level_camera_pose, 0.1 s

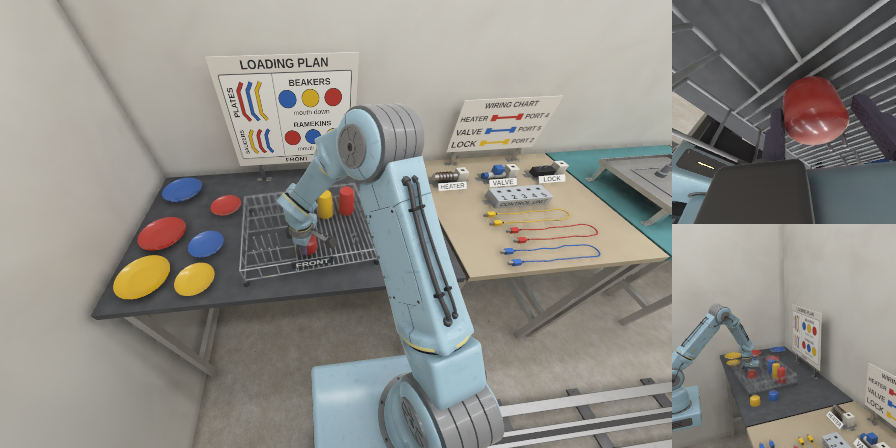R -96 628 474, 0 100 0, 24 0 97, 67. Base. Camera 679, 0 73 68, 100 0 0
R476657368500600500524500597067 B500500500

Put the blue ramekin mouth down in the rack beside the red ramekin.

R476652368500600500524500597072
